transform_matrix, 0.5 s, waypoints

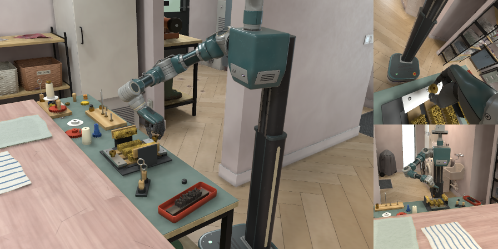R 434 -90 74, 1 2 -100, -81 58 1, 12, tips 15 29 124, 15 66 125, 7 45 63, -10 43 56, -22 42 51. Camera 838 1241 728, -35 -85 -40, -93 37 2
matrix: -0.582 -0.813 0.005 0.434 -0.813 0.582 0.019 -0.090 -0.018 0.007 -1.000 0.074; gripper: 0.012; thumb: 0.015 0.029 0.124; index: 0.015 0.066 0.125; middle: 0.007 0.045 0.063; ring: -0.010 0.043 0.056; little: -0.022 0.042 0.051

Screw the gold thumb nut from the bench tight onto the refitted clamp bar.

matrix: -0.584 -0.812 0.007 0.434 -0.812 0.584 0.016 -0.089 -0.017 0.004 -1.000 0.072; gripper: 0.000; thumb: 0.016 0.041 0.120; index: 0.017 0.053 0.121; ring: -0.010 0.041 0.057
